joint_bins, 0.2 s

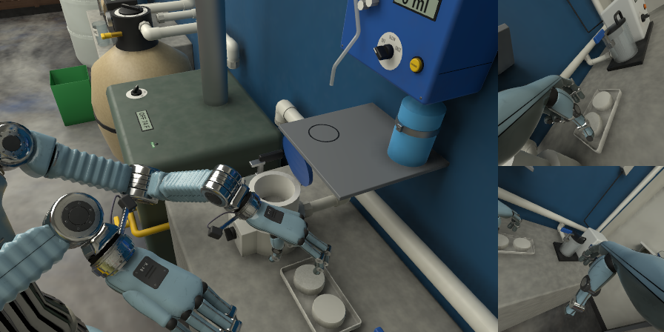R joints 105 43 -73 100 -123 84 -98, 615 29 260, 0 0 -100, 100 0 0, 108, tips 16 23 126, 25 155 127, 7 155 127, -11 156 122, -28 156 103. L joints 44 38 -3 88 25 -71 19, 707 303 117, 7 1 -100, -99 -10 -7, 85, tips 16 -38 127, 26 -140 127, 7 -140 127, -9 -63 72, -20 -61 63. Torso joints 332. Camera 808 -223 838, -29 71 -64, 93 38 0

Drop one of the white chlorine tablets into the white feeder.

128 128 128 128 128 128 128 255 128 128 128 128 128 128 128 128 128 128 128 128 128 128 128 133 128 128 102 132 147 116 201 128 128 128 128 128 128 128 128 128 128 128 128 128 128 128 128
